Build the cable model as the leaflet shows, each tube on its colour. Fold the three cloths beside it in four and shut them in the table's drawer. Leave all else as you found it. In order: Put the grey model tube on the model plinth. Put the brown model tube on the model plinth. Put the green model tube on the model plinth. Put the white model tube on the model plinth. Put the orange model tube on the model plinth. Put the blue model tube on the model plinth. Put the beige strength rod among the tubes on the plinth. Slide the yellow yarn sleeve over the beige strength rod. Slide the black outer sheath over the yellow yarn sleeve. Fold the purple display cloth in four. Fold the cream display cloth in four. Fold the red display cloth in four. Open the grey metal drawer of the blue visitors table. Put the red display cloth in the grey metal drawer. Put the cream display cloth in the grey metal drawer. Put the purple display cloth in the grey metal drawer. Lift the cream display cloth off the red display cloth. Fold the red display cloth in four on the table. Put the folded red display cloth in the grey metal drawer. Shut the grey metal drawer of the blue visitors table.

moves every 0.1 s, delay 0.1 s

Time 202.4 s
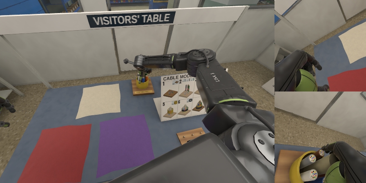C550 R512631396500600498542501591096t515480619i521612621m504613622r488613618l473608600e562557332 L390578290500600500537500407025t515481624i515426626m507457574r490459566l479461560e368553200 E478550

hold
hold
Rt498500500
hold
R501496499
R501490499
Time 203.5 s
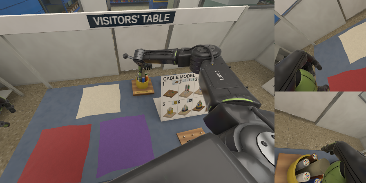C550 R512618396500600499542501591096t515480618i521610622m504614621r488614617l472610598e564550332 L390579290500600500537500407025t515481624i515426626m507457574r490459566l479461560e368553200 E478550

R502453496i501505497r500501500
R504452492500499501500t500499500i501505497m500501500
R508456486500497501500i500504497
R511458480500495500500i500504497e521479491
R512460476500494500500i500504497
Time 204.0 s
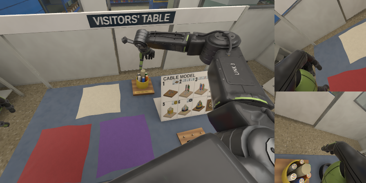C550 R513596393500600500540500592096t515479618i521611622m504615621r488616617l472610598e570541330 L390578290500600500537500407025t515481624i515426626m507457574r490459566l479461560e368553200 E478550

R513463473500493500500i500504497
R516468471499492500500i500504497
R517476472499489500500i500504497
R516484477499486500500i500504497
R516491479499484500500i500504497
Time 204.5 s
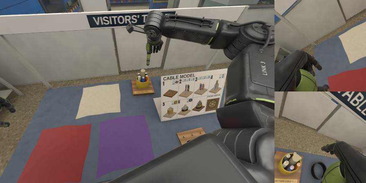C550 R521577378500600500523500597096t515479618i521611622m504615621r488616617l472610598e587534321 L390578290500600500537500407025t515481624i515426626m507457574r490459566l479461560e368553200 E478550

R516495479500483500500i500504497
R517497479500483500500i501504497
R518497478499483500500i501504497e529507479
R518497478499483501500i501504497e528507477
R518497478500484501500i500504497
